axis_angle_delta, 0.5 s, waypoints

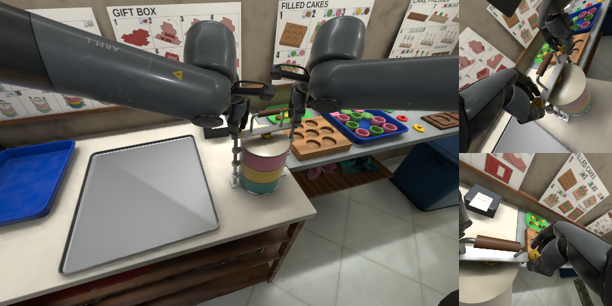R 547 -235 223, -1 -1 -100, 95 -31 -1, 26, tips 16 25 124, 25 68 124, 6 67 125, -14 43 56. L 517 -76 224, 0 0 -100, -91 42 0, 26, tips 17 -25 124, 25 -67 124, 6 -67 125, -14 -43 56. Base. Head -7 43. Camera 132 -9 511, 72 -9 -69, -12 -99 0

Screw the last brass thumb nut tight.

right position: -0.1 -0.1 0.0; rotation: 0.01 -0.01 1.00 50.4; gripper: 3.1; thumb: 0.0 -0.2 0.0; index: 0.0 0.2 0.0; middle: 0.0 0.3 0.0; ring: 0.0 -0.2 0.9
left position: 0.1 0.0 -0.1; rotation: 0.01 0.00 1.00 41.5; gripper: 3.0; thumb: 0.0 0.1 0.0; index: 0.0 -0.2 0.0; middle: 0.0 -0.2 0.0; ring: 0.0 0.3 0.9
base: 0.0 0.0 0.0
